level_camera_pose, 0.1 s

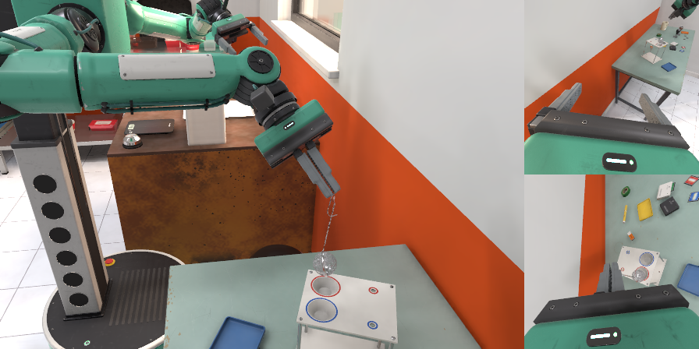R 101 302 510, 54 64 -54, -83 50 -25, 2. L -39 247 1256, 61 45 -65, -78 19 -60, 110. Camera 656, 0 48 88, 100 -1 0
R525576378554564446417550475002 L490562564561545435422519440110

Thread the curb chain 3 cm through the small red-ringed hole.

R526575377555564446417550475006
